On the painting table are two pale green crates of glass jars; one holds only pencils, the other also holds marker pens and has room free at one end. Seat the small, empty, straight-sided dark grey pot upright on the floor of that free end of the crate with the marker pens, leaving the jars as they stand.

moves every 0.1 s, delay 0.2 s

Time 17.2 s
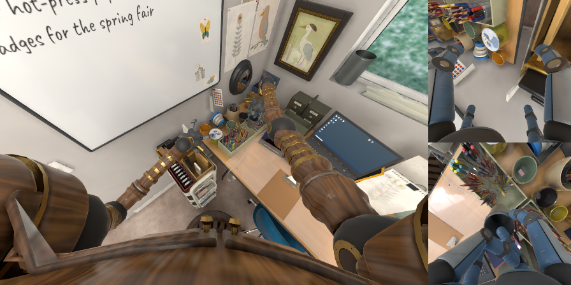C558 R576701439495600496575507565000t500534619i542500687m500504669r457499687e568614339 L470702396513571569510569428196t500610679i610500679m500390679r390500679e395661266

Re500508503 Le502513505
Re500510503 Le502515505
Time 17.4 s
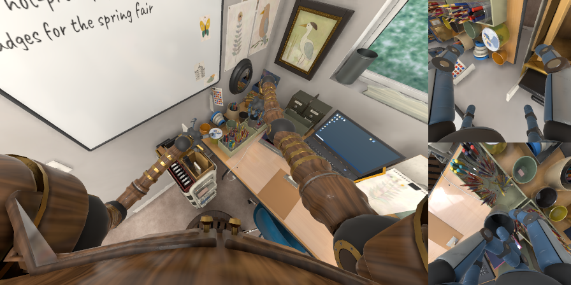C558 R576698439495600496575506565000t500533619i542500687m500504669r457499687e568615338 L470700396513571569510569428196t500610679i610500679m500390679r390500679e395661266

Re501511503 Le503516506
Re501511504 Le503518506
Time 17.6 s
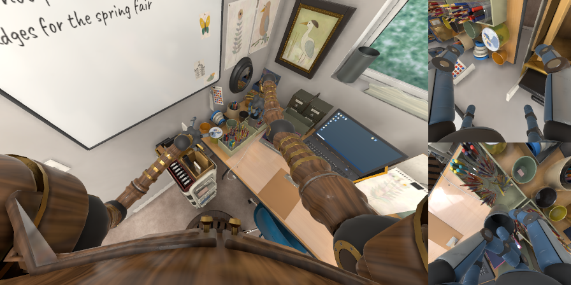C558 R576695439495600496575507565000t500533619i542500687m500504669r457499687e568616338 L470696396513571569510569428196t500610679i610500679m500390679r390500679e394661267

Re500512504 Le503519507
Re500512505 Le503520507
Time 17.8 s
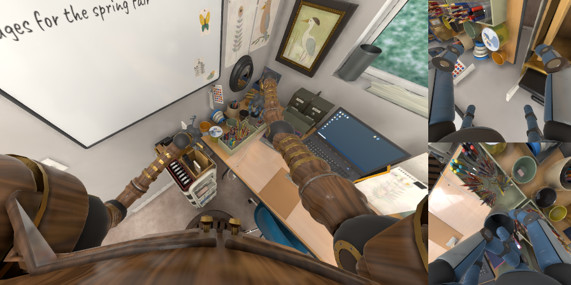C558 R576691439495600496575506565000t500534619i542500687m500504669r457499687e568616338 L470692396513571569510568428196t500610679i610500679m500390679r390500679e395661267

Re500512505 Le504521507
R500497498e500511505 Le504521508
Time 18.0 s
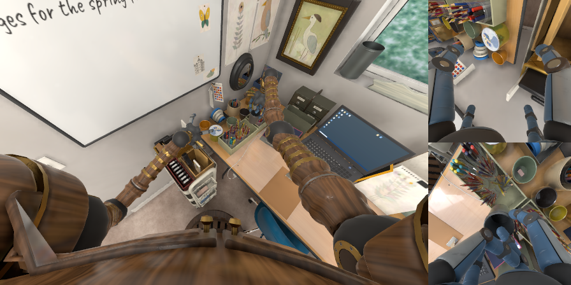C558 R576687439495600496575506565000t500534619i542500687m500504669r457499687e568616338 L470688396513571569510569428196t500610679i610500679m500390679r390500679e395661269

Re500511505 Le504520509
Re501510506 Le504520509
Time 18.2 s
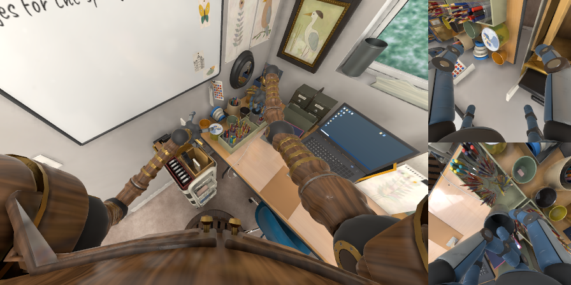C558 R576682439495600496575507565000t500533619i542500687m500504669r457499687e567616338 L470683396514571569510568428196t500610679i610500679m500390679r390500679e395660270

Re501510506 Le504520509
Re501509506 Le503520510
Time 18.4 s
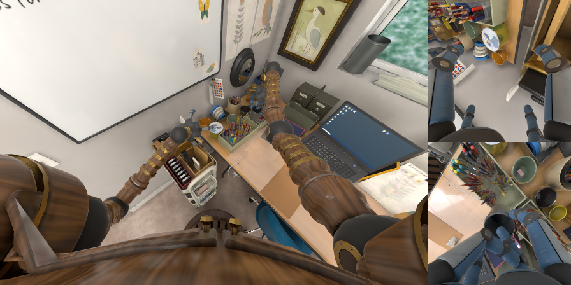C558 R576677439495600496575506565000t500534619i542500687m500504669r457499687e567616338 L470679396513571569510568428196t500610679i610500679m500390679r390500679e395660271

Re501509506 Le503519511
Re500509506 Le503519511
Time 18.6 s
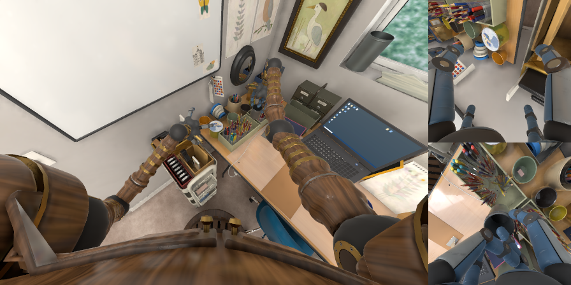C558 R576673439495600496575506565000t500534619i542500687m500504669r457499687e567615338 L470674396514571569510568428196t500610679i610500679m500390679r390500679e396660273

Re500509506 Le503518512
R500499498e501508506 Le502518513
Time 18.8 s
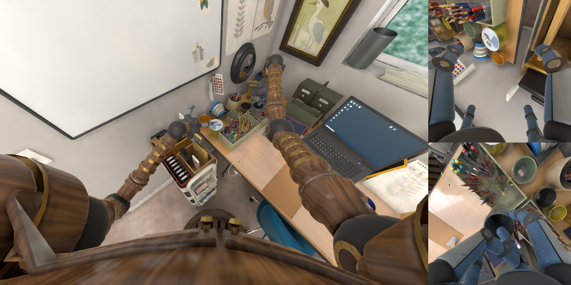C558 R576668439495600496575506565000t500533619i542500687m500504669r457499687e567614339 L470670396513571569510568428196t500610679i610500679m500390679r390500679e396660275

Re501508506 Le501517514
Re501507506 Le500515514
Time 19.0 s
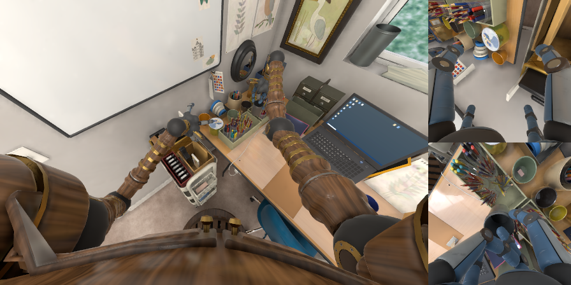C558 R576664439495600496575507565000t500534619i542500687m500504669r457499687e567613340 L470665396513571569510568428196t500610679i610500679m500390679r390500679e397659277

Re501505506 Le500512512
Re501502505 Le500510510
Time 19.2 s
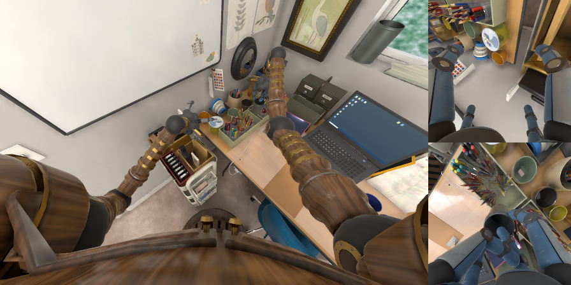C558 R576659439495600496575506565000t500534619i542500687m500504669r457499687e567612340 L470661396513571569510568428196t500610679i610500679m500390679r390500679e396659280

Re501501505 L501500498e500507509
R501499498e501500504 Le499506507
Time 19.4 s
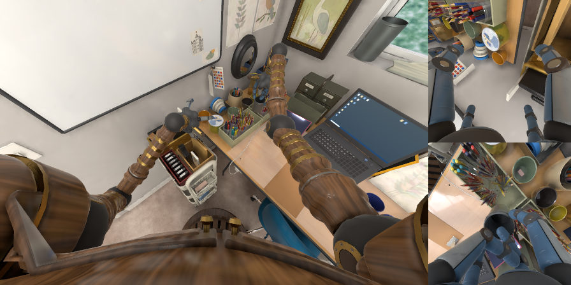C558 R576656439495600496575507565000t500534619i542500687m500504669r457499687e567611341 L470658396513571569510568428196t500610679i610500679m500390679r390500679e396658281

Re501498504 L500500499
R500499499
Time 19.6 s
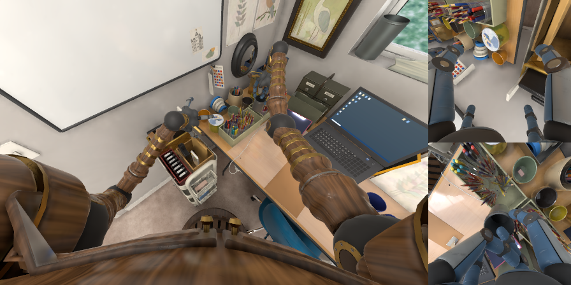C558 R576655439495600495575507565000t500533619i542500687m500504669r457499687e567610341 L470656396513571569510569428196t500610679i610500679m500390679r390500679e396657283

hold
hold
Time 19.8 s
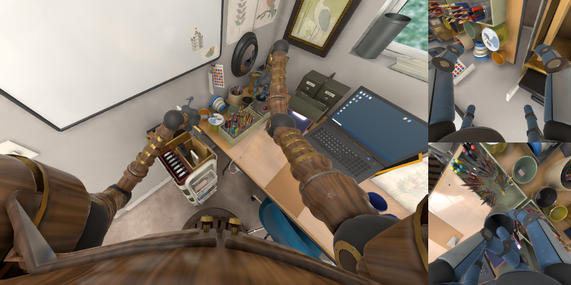C558 R576654439495600495575507565000t500534619i542500687m500504669r457499687e567610341 L470655396513571569510569428196t500610679i610500679m500390679r390500679e396657283

hold
R501503502
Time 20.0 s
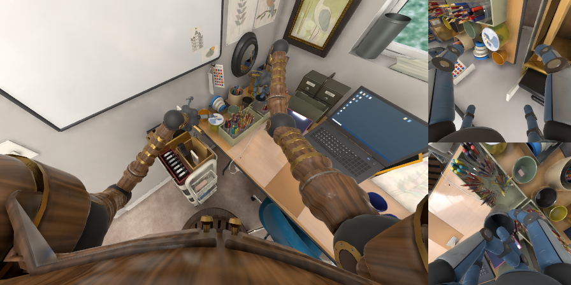C558 R576654439495600495575507565000t500534619i542500687m500504669r457499687e567609341 L470655396513571569510569428196t500610679i610500679m500390679r390500679e396657283

R501508506
R498514509
